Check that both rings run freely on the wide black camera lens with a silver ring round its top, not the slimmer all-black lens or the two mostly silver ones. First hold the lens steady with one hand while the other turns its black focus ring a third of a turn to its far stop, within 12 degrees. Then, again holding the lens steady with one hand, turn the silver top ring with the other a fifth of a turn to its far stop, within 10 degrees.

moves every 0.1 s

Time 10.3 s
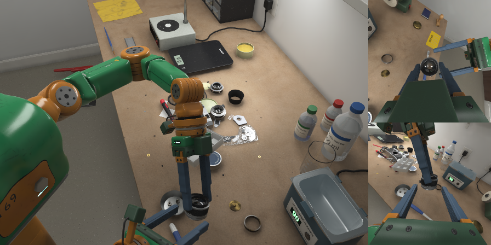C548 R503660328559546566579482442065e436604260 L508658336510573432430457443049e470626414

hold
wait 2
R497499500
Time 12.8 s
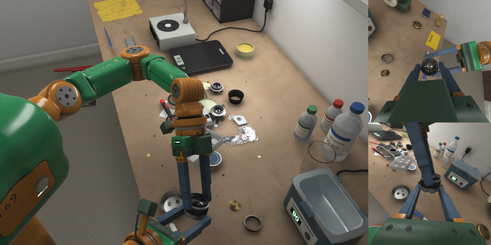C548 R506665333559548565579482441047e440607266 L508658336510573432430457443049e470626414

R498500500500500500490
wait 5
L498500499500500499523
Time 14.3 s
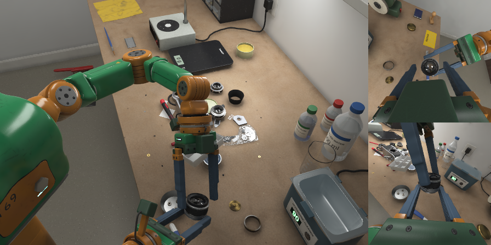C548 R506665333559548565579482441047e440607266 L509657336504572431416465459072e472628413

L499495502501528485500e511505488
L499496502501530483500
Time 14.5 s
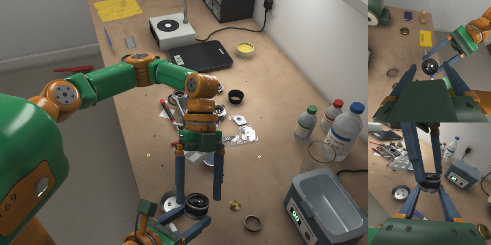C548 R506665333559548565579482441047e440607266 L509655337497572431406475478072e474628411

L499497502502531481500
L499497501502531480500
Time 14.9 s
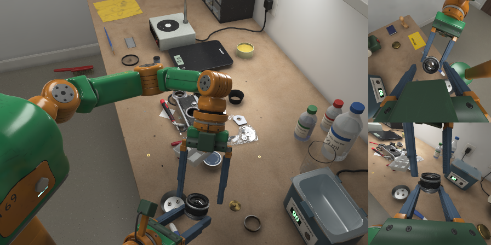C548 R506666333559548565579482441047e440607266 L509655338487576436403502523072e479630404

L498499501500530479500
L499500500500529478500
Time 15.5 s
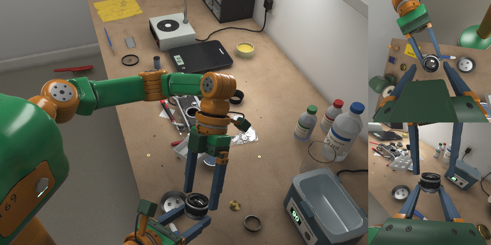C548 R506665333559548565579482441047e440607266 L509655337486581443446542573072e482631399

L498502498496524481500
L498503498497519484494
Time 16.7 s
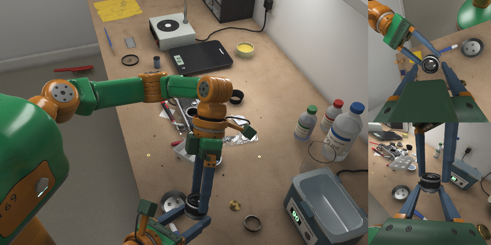C548 R506665333559548565579482441047e440607266 L508657336488581443481555582063e481632399

L496503496501497502500
L496503495501496502500
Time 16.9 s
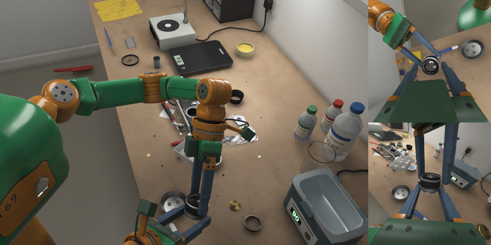C548 R506665333559548565579482441047e440607266 L508658335488581443478554582063e481633399

L497503495502492504500
L497503497503487507500
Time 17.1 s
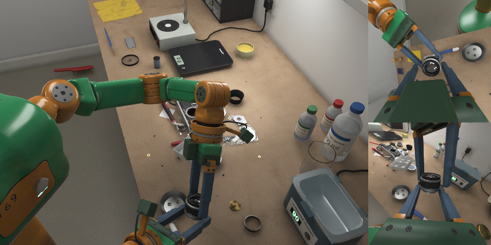C548 R506665333559548565579482441047e440607266 L507659335489582444471551581063e481633399

L498502498503482510500
L499501500503479511500
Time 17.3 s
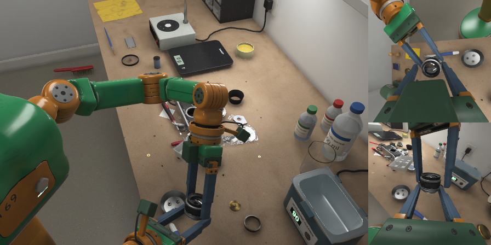C548 R506665333559548565579482441047e440607266 L507659334490582444460548578063e481633399

L499500500504477512500
L499500500504477512500
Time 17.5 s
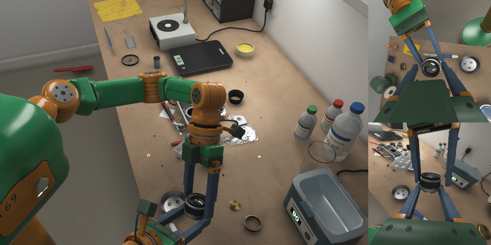C548 R506665333559548565579482441047e440607266 L508659335493583445439540569063e481633400

L499500500504477512500
L499500500504477512500
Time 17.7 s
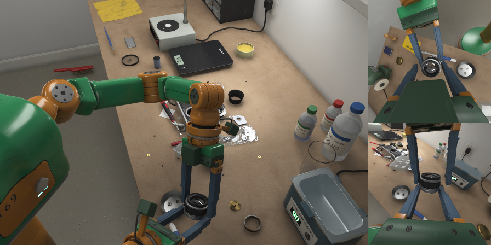C548 R506665333559548565579482442047e440607266 L508659335494584446429534561063e481633400

L499500500504477512500
L499500500503477512500e501495500
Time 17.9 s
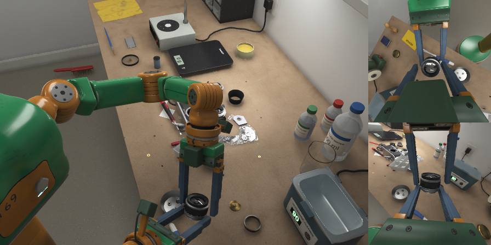C548 R506665333559548565579482441047e440607266 L508659335496586448414523545063e481632400

L499500500503477512500
L499500501504477512500
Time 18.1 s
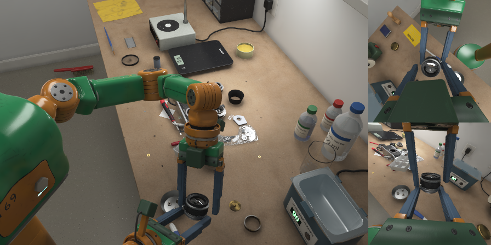C548 R506665333559548565579482441047e440607266 L508659335497586450406515531063e481631400

L498500501504477512500
L499500501504477512500
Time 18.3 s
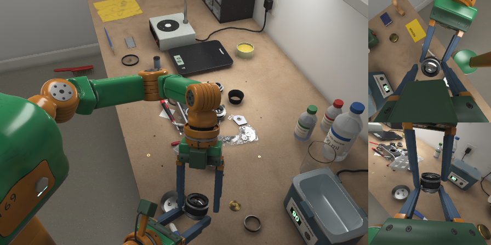C548 R506665333559548565579482441047e440607266 L508660335498587452402507518063e482631400

L499500500504477512500
L498500500504477512500
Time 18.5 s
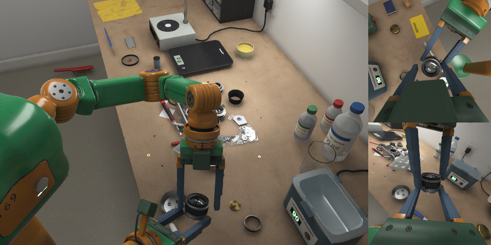C548 R506665333559548565579482441047e440607266 L508660335498589454400498501063e482630399

L498500501504477512500
L498500501503477512500
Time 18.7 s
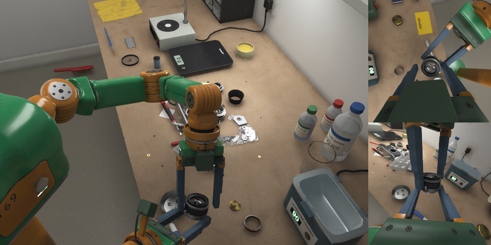C548 R506665333559548565579482441047e440607266 L508660336497590456403487480063e483630398

L498500501503477512500
L498500500504477512500
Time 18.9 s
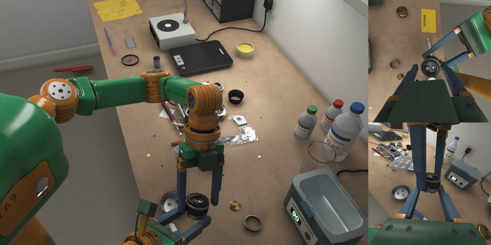C548 R506665333559548565579482441047e440607266 L508660336497591458409480464063e483630397

L498500500504477512500
L498500501504477512500
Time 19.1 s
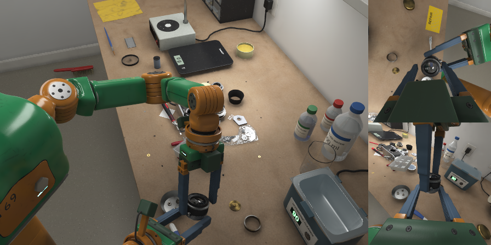C548 R506666333559548565579482441047e440607266 L508660336495592460419473448063e484629396

L498500501504479511500
L498500500503481509500
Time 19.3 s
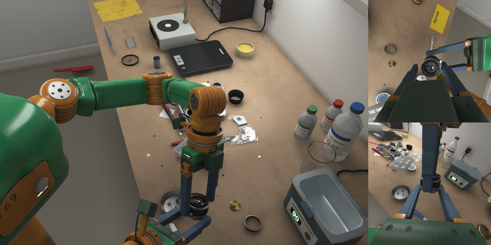C548 R506666333559548565579482441047e440607266 L508660336494592462430469436063e484629395

L498500500502484508500
L498500500502488506500
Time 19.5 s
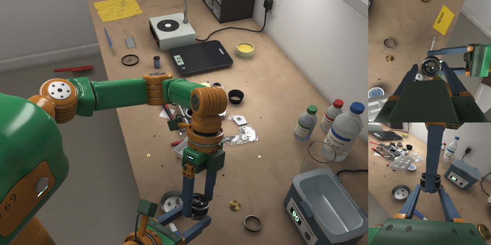C548 R506666333559548565579482441047e440607266 L508660336493592462439466428063e485629394

L498500500502491505500
L498500500501494503500
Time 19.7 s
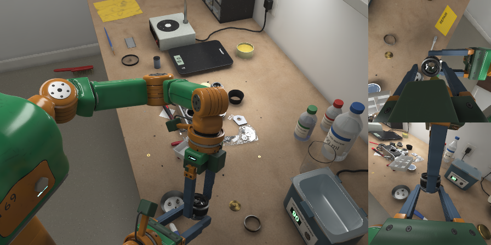C548 R506666333559548565579482441047e440607266 L508660337492593463444465425063e485629393

hold
hold
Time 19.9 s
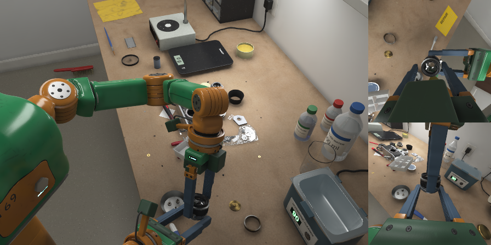C548 R506666333559548565579482441047e440607266 L508660337492593463446465424063e485629394

L499498499497504499500
L498497499494509499500
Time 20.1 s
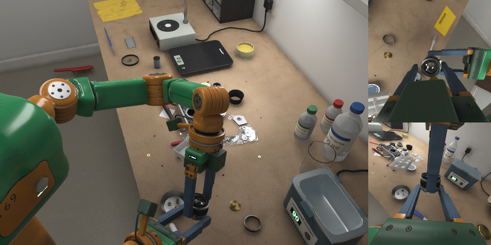C548 R506665333559548565579482441047e440607266 L508660336491591461443463427063e485629394

L498495500492516497500
L498493500490522493500
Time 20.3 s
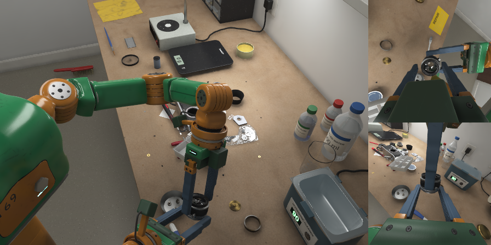C548 R506665333559548565579482441047e440607266 L508659337488589456433460438063e484629395

L498494500488527488500
L498496500486530483500
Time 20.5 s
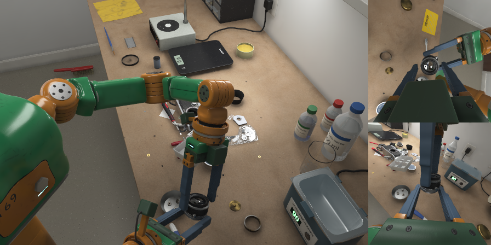C548 R506665333559548565579482441047e440607266 L508658336487586450418463458063e483630396

L498497500485530480500
L498498500485530479500
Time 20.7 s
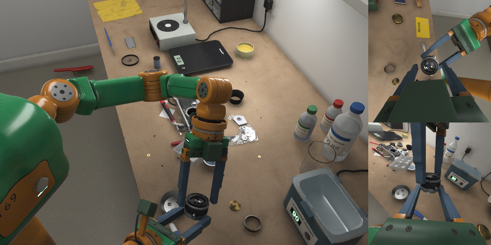C548 R506665333559548565579482441047e440607266 L508657337488582444406473481063e481631399

L498499499484531480500
L498500499484531482500
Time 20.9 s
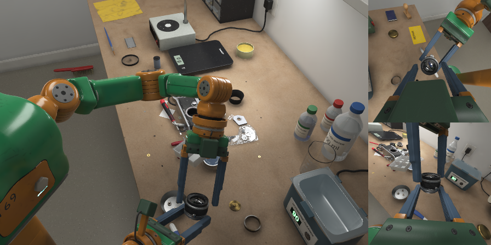C548 R506665333559548565579482441047e440607266 L507657337486578439402482499063e480633402

L498500498485530485500
L498501498487528487500
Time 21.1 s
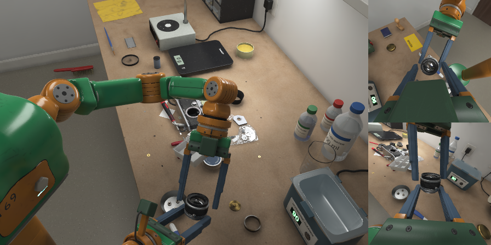C548 R506665333559548565579482441047e440607266 L507657336479571433404497528063e480634401

L498501498489523489500
L497501499492518491495
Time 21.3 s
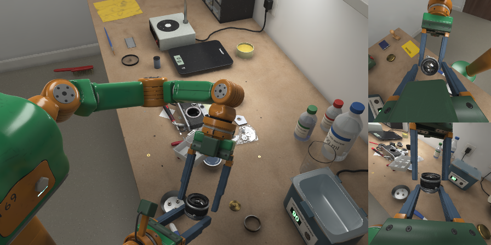C548 R506666333559548565579482441047e440607266 L507658336473568431410507542063e481635399

L497500499494513494500
L497500499496509496500
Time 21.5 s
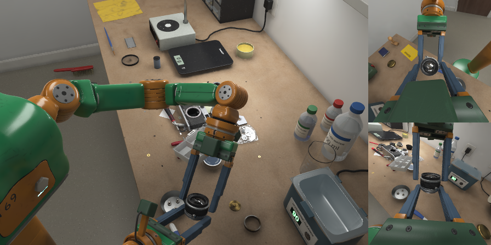C548 R506665333559548565579482441047e440607266 L507658336470566431413511549058e481636397

L498500500
L498499500500501499500
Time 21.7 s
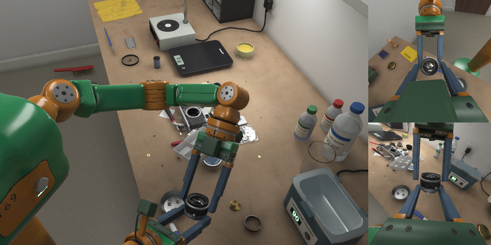C548 R506665333559548565579482441047e440607266 L507658336468565431415513552058e482636396

hold
hold
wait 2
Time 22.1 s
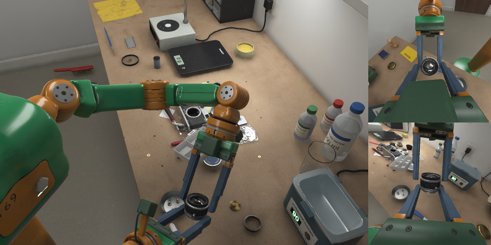C548 R506665333559548565579482441047e440607266 L507658336468566432415513552058e482636396

L499500499501500500496
hold
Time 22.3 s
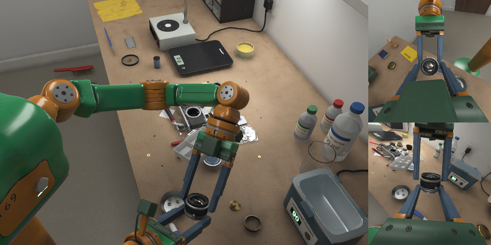C548 R506665333559548565579482441047e440607266 L507658336468566432415513552054e482636396

L498500499501500499496
hold
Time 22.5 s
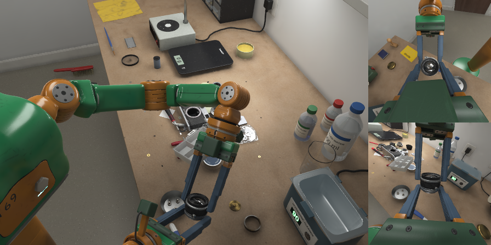C548 R506666333559548565579482441047e440607266 L507658336469566432416513552050e482636396

L498500500500500500496
hold
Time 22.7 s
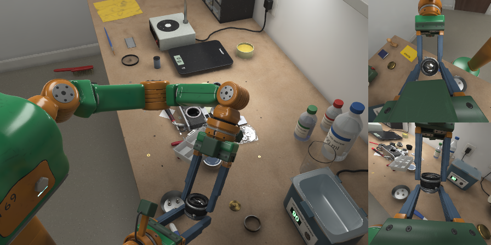C548 R506666333559548565579483441047e440607266 L507658336469567432416513552049e482636396

hold
hold
L498499500500499500496
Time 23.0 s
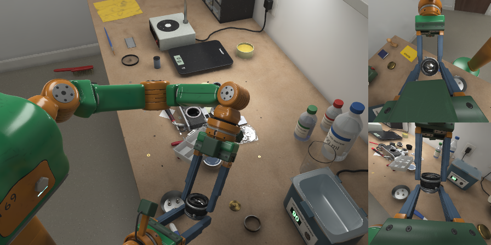C548 R506666333559548565579483441047e440607266 L507658336468566432416513552049e482636396

hold
hold
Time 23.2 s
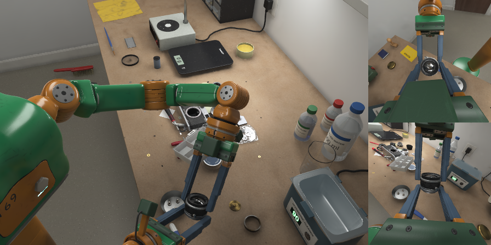C548 R506665333559548565579483442047e440607266 L507658336469566432415513552049e482636396

hold
L499500499501495502500
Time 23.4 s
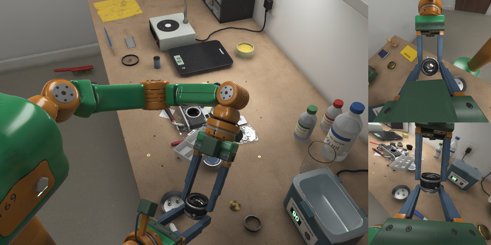C548 R506665333559548565579483442047e440607266 L507658336469566432415513552049e482636396

L498500499502490505500
L498499499503484508500
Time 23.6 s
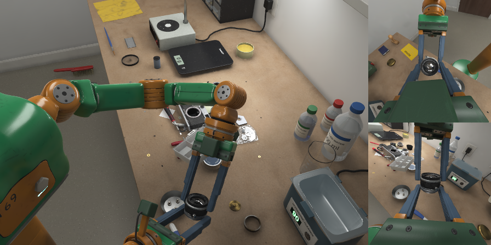C548 R506666333558548565579483442047e440608265 L507658336471567431412509546049e481636397

L498499499503481510500
L498499500503479511500e491498516
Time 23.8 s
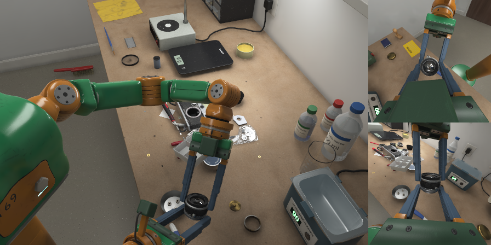C548 R506665333559548565579482442047e440607265 L507658336476566429406502534049e479636401

L498500500503478512500
L499500499503477513500
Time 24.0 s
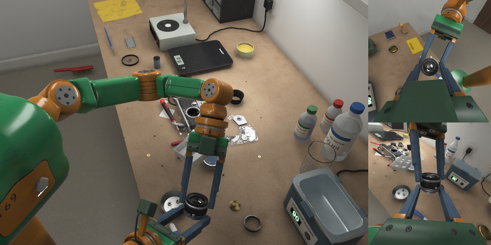C548 R506666333558548566580483442047e440608265 L507658336484566427401491514049e477635405

L499500499504477512500
L498500499504477512500
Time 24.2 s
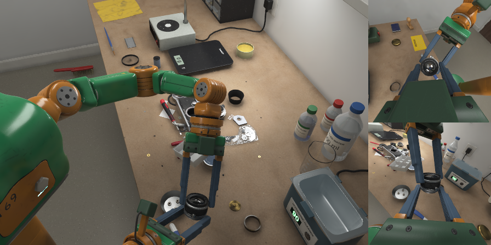C548 R506666333559548566579482442047e440608265 L507658336489567427401484501049e475634408

L498500500504478512500
L498500500503478513500
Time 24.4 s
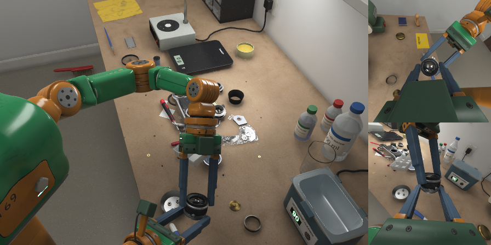C548 R506666333559548566579483442047e440608265 L508658336497569427405475480049e473633410

L498500500504478512500
L498500500504479511500
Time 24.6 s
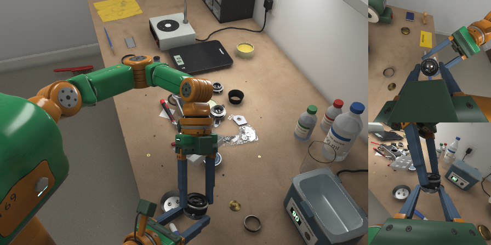C548 R506665333558548566580482442047e440608265 L508658336502571429412468465049e472631412

L498500499503481511500
L498500499502484509500
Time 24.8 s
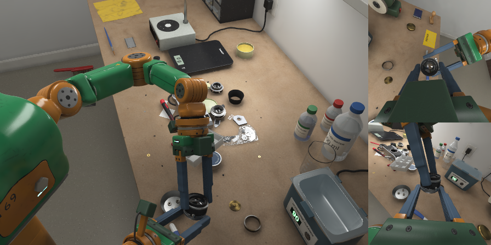C548 R506665333559548566579482442047e440608265 L508658336507572431420463452049e471630413

L498500500502488507500
L498500500501492505500
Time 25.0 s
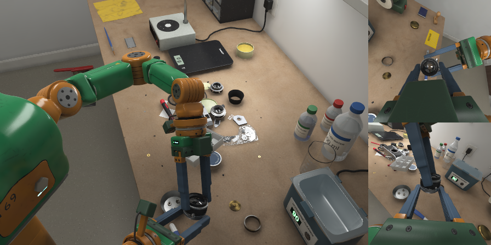C548 R506665333558548566580483442047e440608265 L508658336509574433426460446049e471629413

L498500499501494504500
hold
